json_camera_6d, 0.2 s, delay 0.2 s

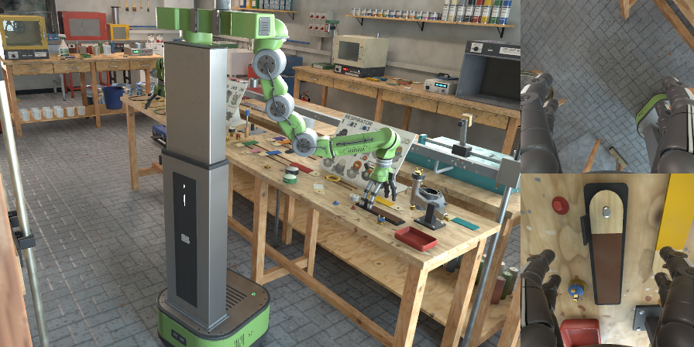R 469 107 1711, -2 93 36, 81 -19 55, 126, tips 18 -71 147, 18 72 147, -18 72 147, -18 -72 147. L -530 -342 2302, -22 78 59, 96 27 -1, 126, tips 18 74 147, 18 -74 147, -18 -74 147, -18 74 147. Base. Camera 1574, 5 -93 -37
{"right": {"position": [0.469, 0.107, 1.711], "rotation": [-0.583, -0.307, 0.752, 0.812, -0.192, 0.551], "gripper": 0.126, "thumb": [0.018, -0.071, 0.147], "index": [0.018, 0.072, 0.147], "middle": [-0.018, 0.072, 0.147], "ring": [-0.018, -0.072, 0.147]}, "left": {"position": [-0.530, -0.342, 2.302], "rotation": [0.168, -0.561, 0.810, 0.962, 0.273, -0.010], "gripper": 0.126, "thumb": [0.018, 0.074, 0.147], "index": [0.018, -0.074, 0.147], "middle": [-0.018, -0.074, 0.147], "ring": [-0.018, 0.074, 0.147]}, "base": [0.000, 0.000, 0.000]}

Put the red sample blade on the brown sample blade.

{"right": {"position": [0.471, 0.054, 1.738], "rotation": [-0.765, -0.137, 0.629, 0.633, -0.338, 0.697], "gripper": 0.095, "thumb": [0.018, -0.056, 0.147], "index": [0.018, 0.052, 0.147], "middle": [-0.018, 0.053, 0.147], "ring": [-0.018, -0.053, 0.147]}, "left": {"position": [-0.529, -0.342, 2.301], "rotation": [0.168, -0.562, 0.810, 0.962, 0.273, -0.010], "gripper": 0.126, "thumb": [0.018, 0.074, 0.147], "index": [0.018, -0.074, 0.147], "middle": [-0.018, -0.074, 0.147], "ring": [-0.018, 0.074, 0.147]}, "base": [0.000, 0.000, 0.000]}
